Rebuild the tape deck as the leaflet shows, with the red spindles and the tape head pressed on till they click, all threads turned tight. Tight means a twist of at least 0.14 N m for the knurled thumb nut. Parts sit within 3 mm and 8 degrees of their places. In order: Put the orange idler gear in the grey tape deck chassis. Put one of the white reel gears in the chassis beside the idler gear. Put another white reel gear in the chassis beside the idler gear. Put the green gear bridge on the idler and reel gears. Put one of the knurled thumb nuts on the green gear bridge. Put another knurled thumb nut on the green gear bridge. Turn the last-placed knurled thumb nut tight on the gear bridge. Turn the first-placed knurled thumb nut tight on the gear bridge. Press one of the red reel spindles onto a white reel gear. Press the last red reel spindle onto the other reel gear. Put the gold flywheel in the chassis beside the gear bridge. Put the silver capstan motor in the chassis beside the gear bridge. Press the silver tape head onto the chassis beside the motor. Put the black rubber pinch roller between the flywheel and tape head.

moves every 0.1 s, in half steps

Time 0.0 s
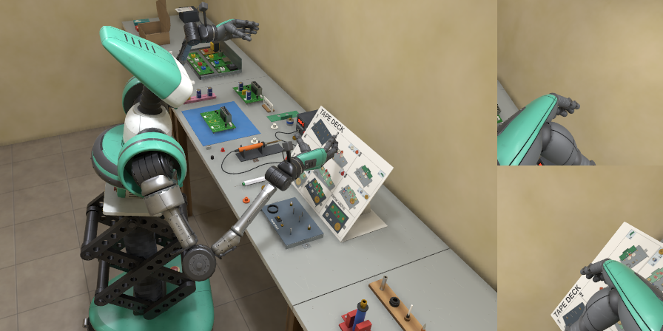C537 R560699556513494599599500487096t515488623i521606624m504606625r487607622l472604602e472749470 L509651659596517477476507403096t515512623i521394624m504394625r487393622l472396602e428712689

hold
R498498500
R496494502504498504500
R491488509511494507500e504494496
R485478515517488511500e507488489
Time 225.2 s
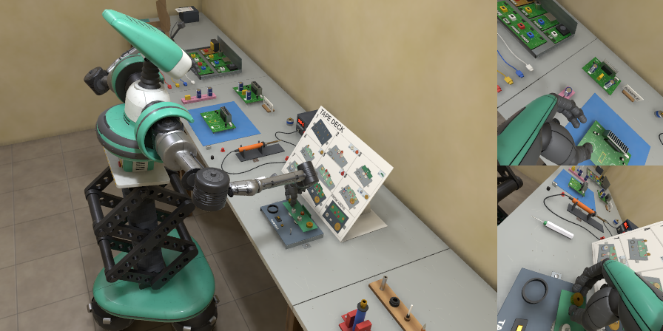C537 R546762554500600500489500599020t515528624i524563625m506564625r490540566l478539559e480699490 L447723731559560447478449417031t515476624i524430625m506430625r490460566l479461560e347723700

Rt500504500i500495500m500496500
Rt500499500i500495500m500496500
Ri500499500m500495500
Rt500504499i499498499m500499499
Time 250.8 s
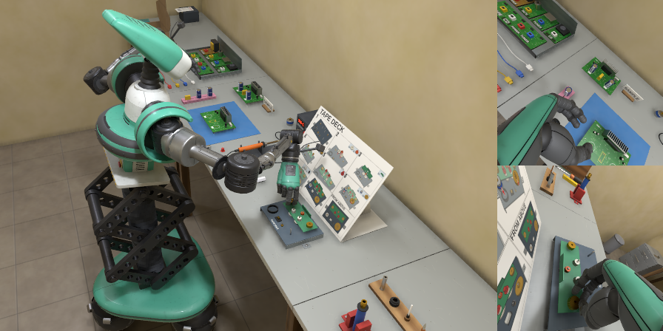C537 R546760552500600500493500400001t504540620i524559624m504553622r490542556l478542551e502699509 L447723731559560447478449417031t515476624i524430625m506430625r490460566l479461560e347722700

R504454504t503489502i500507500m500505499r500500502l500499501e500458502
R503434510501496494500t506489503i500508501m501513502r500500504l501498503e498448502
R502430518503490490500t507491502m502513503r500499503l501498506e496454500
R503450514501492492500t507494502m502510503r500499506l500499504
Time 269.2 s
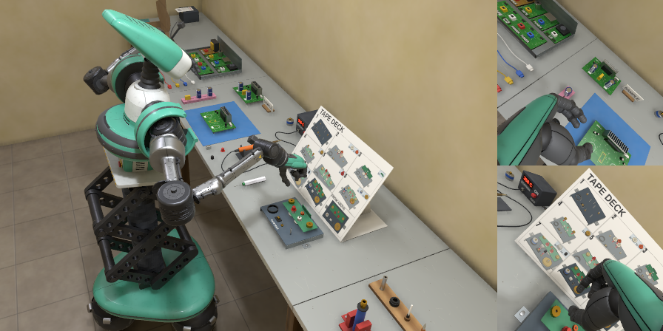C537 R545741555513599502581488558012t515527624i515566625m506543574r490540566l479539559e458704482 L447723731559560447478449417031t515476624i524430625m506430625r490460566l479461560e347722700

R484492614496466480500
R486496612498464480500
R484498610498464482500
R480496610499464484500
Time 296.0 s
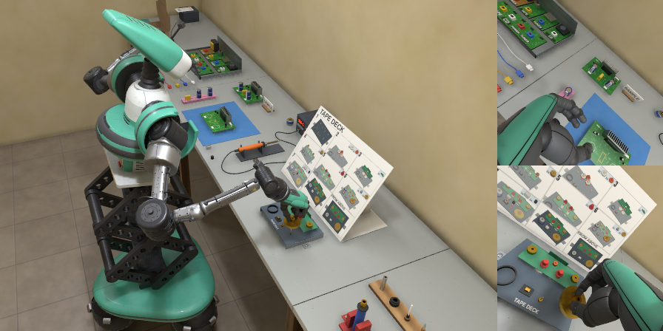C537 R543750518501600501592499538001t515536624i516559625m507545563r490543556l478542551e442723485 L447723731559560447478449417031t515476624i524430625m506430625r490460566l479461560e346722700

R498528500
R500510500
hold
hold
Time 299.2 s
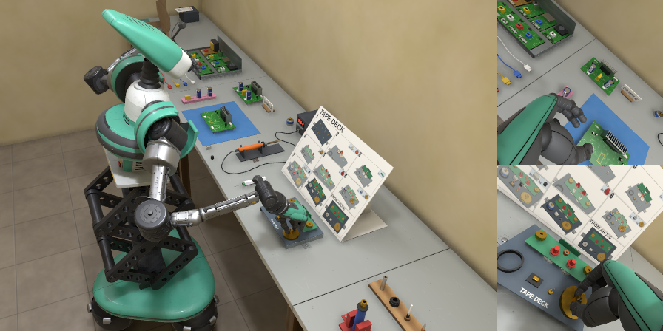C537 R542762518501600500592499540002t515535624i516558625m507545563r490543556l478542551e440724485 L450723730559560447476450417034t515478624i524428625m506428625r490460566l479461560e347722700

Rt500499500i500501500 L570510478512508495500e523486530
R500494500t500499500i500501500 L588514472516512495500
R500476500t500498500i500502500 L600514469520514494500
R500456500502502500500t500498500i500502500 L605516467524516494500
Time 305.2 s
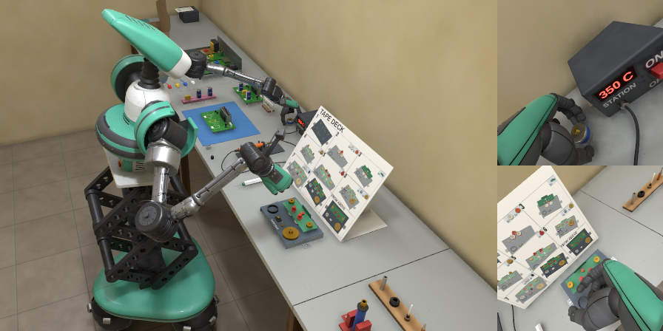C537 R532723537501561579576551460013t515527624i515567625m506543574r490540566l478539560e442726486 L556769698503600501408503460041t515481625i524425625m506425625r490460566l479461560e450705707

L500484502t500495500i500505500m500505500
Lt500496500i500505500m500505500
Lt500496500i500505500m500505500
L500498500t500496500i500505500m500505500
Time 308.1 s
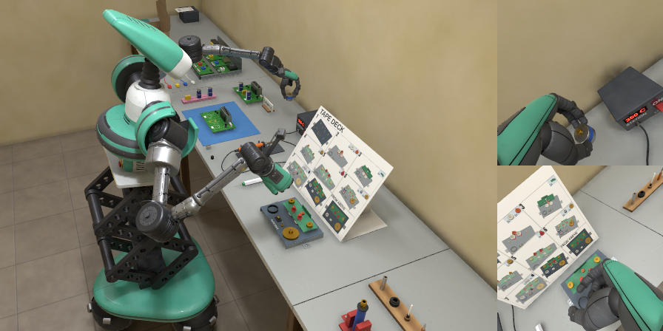C537 R532723537501561579576551460013t515527624i515567625m506543574r490540566l478539560e442726486 L551734695504600502408504461025t515474624i524434625m507433626r490457556l478458551e445690712

R498500500 L410508454498500500500e445494539
L403510450e445492535
L403512450e447496531
L405510452e450498527
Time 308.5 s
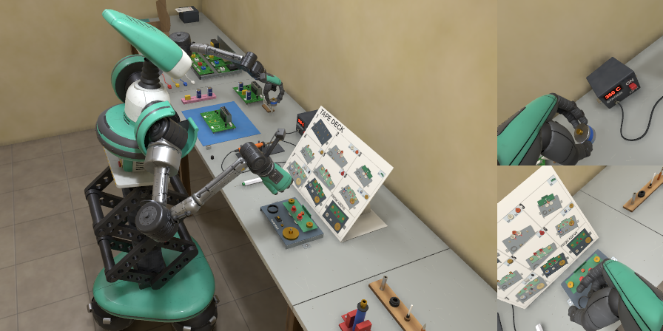C537 R532723537501561579576551460013t515527624i515567625m506543574r490540566l478539560e442726486 L532736685505600502408505461025t515474624i524434625m507433626r490457556l478458551e434689719

L418508459
L435506466
L464504479498500502500
hold
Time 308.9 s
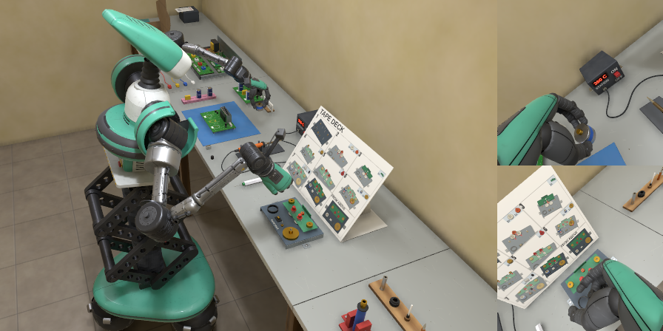C537 R532723537501561579576551460013t515527624i515567625m506543574r490540566l478539560e442726486 L519737679505600502408505461025t515474624i524434625m507433626r490457556l478458551e427690722

hold
L500500500
hold
B499497500
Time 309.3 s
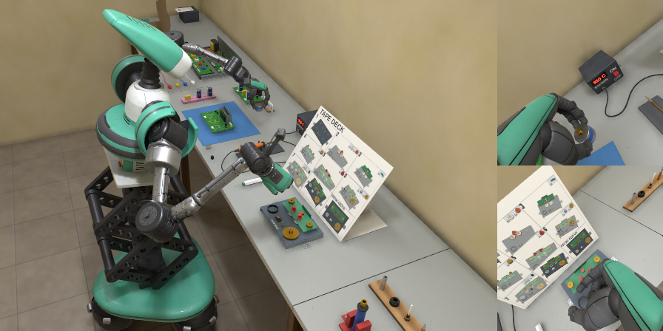C537 R532723537501561579576551460013t515527624i515567625m506543574r490540566l478539560e442726486 L519737678504600501408504461025t515474624i524434625m507433626r490457556l478458551e427690722

B498492500
B497486500
B495480500
B494475500
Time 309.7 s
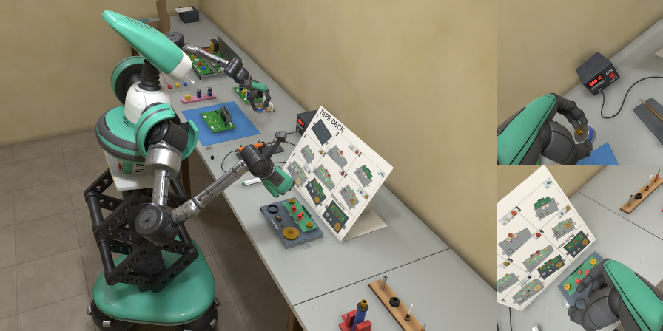C537 R533723532501561579576551459013t515527624i515567625m506543574r490540566l478539560e443726481 L520737674504600501408504461025t515474624i524434625m507433626r490457556l478458551e428690717

B492469500
B491464500
B490460501
B489456501
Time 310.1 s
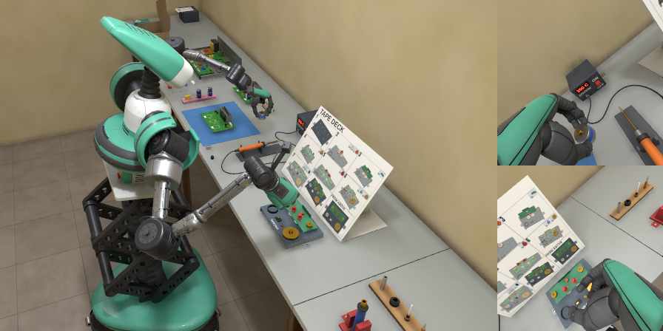C537 R535723518501561579576551460013t515527624i515567625m506543574r490540566l478539560e445726467 L522737659504600501408504461025t515474624i524434625m507433626r490457556l478458551e430690703

B488453500
B487449500
B487447500
B486445500
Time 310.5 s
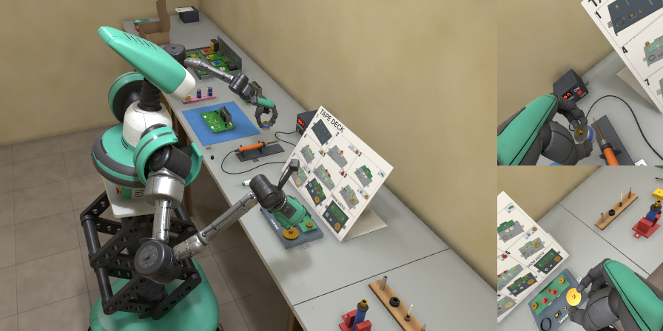C537 R539723497501561579576551460013t515527624i515567625m506543574r490540566l478539560e449726446 L525737639504600501408504461025t515474624i524434625m507433626r490457556l478458551e434690682

B486444500
B486443500
B486443500
B486444500
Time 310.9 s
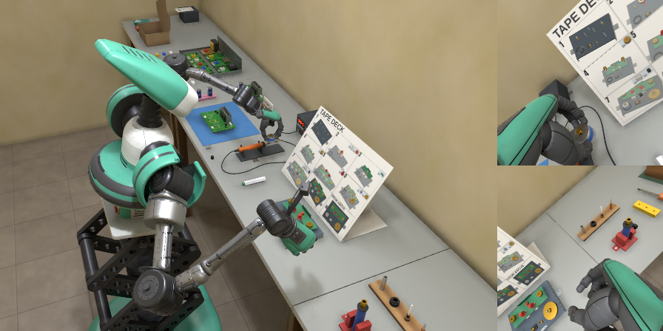C537 R542723476501561579576551460013t515527624i515567625m506543574r490540566l478539560e453726422 L529737618504600501408504461025t515474624i524434625m507433626r490457556l478458551e438690658

B486445501
B487447501
B487450500
B488453500
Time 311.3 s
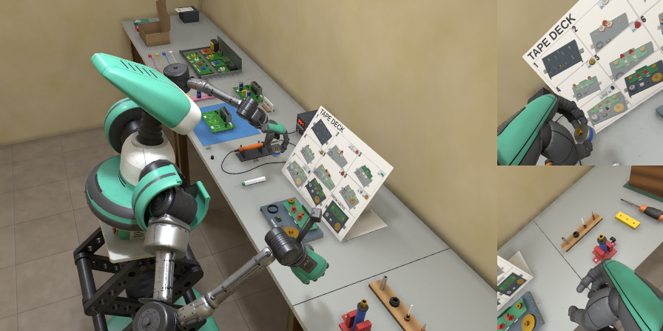C537 R547723451501561579576551460013t515527624i515567625m506543574r490540566l478539560e457726400 L533737592504600502408504460025t515474624i524434625m507433626r490457556l478458551e441690636

B489457500
B490461500
B491465500
B493470500
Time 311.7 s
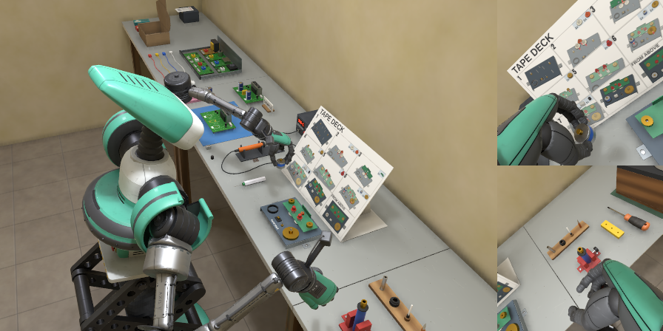C537 R549723434501561579576551460013t515527624i515567625m506543574r490540566l478539560e460726383 L536737576504600502408504460025t515474624i524434625m507433626r490457556l478458551e444690619

B494475500
B495481500
B497487500
B499493500
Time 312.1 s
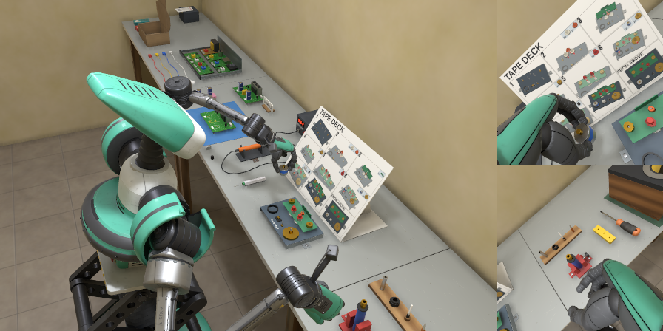C537 R551723426501561579576551460013t515527624i515567625m506543574r490540566l478539560e461726375 L537737567504600502408504460025t515474624i524434625m507433626r490457556l478458551e446690611

hold
hold
hold
hold
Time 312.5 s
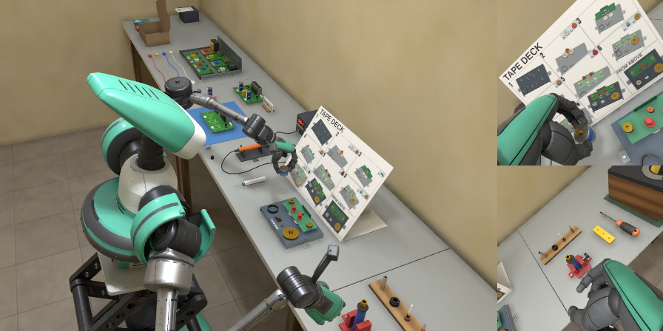C537 R551723425501561579576551460013t515527624i515567625m506543574r490540566l478539560e462726374 L538737567504600501408504460025t515474624i524434625m507433626r490457556l478458551e446690610

hold
hold
hold
hold
L493492485
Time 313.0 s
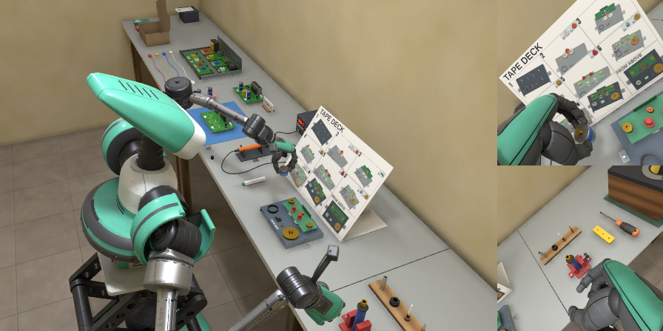C537 R551723425501561579576551460013t515527624i515567625m506543574r490540566l478539560e462726374 L538737567504600501408504460025t515474624i524434625m507433626r490457556l478458551e446690610

L485490465
L474498438
L465514421
L463536419500502500500
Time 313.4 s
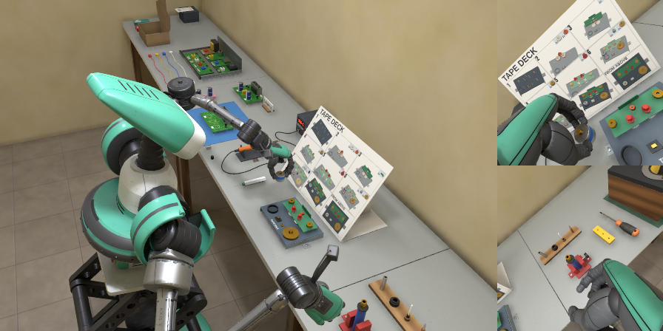C537 R551723425501561579576551460013t515527624i515567625m506543574r490540566l478539560e462726374 L533737556504600502408504460025t515474624i524434625m507433626r490457556l478458551e450689608

L470554432e535514483
L480570456e525520490
L488574479e515526493
L495564494e508528497
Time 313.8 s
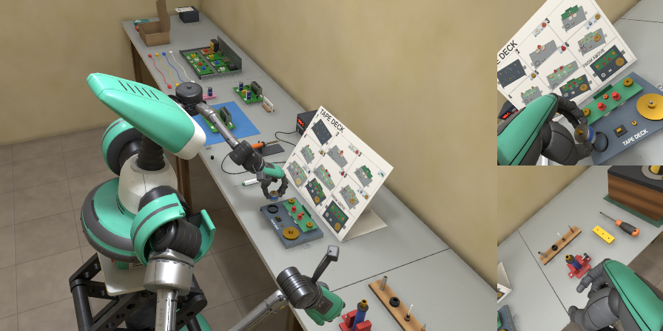C537 R551723425501561579576551460013t515527624i515567625m506543574r490540566l478539560e462726374 L529749546504600502408504461025t515474624i524434625m507433626r490457556l478458551e455693606

L498546498e504520500
L498526500
hold
L500500500
hold
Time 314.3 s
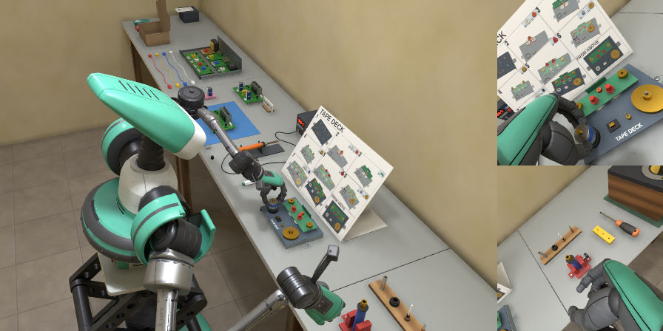C537 R551723425501561579576551460013t515527624i515567625m506543574r490540566l478539560e462726374 L528757546504600502408504461025t515474624i524434625m507433626r490457556l478458551e456696606

hold
L500502504
L501504508
L501506506
L500506502
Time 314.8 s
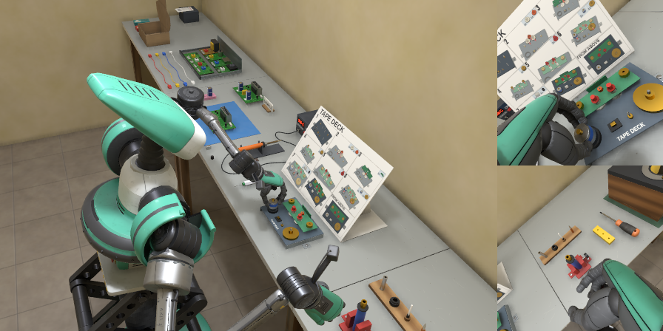C537 R551723425501561579576551460013t515527624i515567625m506543574r490540566l478539560e462726374 L528758547504600502408504461025t515474624i524434625m507433626r490457556l478458551e455697606

L500506500t502487496i498507498
L500504500
hold
L500500500
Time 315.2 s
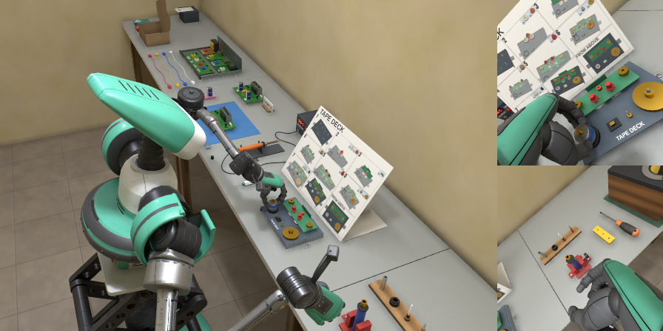C537 R551723425501561579576551460013t515527624i515567625m506543574r490540566l478539560e462726374 L529759547504600502408504461025t516474624i523434625m507433625r490457556l478458551e455697606

hold
hold
L500502500
L500504500
L500506500
